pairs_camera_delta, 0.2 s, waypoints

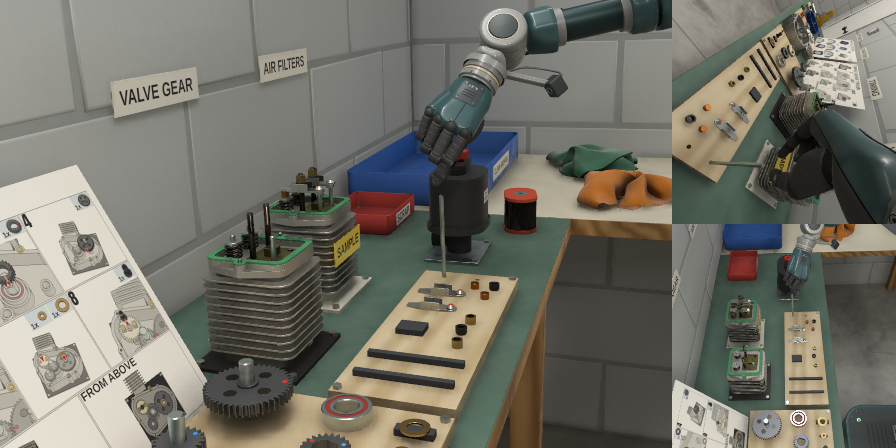R 152 -72 1113, -35 85 40, -37 26 -89, 6, tips 15 31 125, 15 62 126, 7 43 74, -10 40 66, -22 39 59. Base. Camera 1240, -5 -96 -28

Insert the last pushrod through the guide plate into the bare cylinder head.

position x=+2 y=+11 z=+5 rotation rx=+0.0 ry=+0.1 rz=-0.2 grip=-1 thumb thumb_x=+0 thumb_y=+0 thumb_z=+0 index index_x=+0 index_y=+1 index_z=-1 middle middle_x=+0 middle_y=+0 middle_z=+0 ring ring_x=+0 ring_y=+0 ring_z=+0 little little_x=+0 little_y=+0 little_z=+0 | base forward=+0 left=+0 turn_left=+0.0
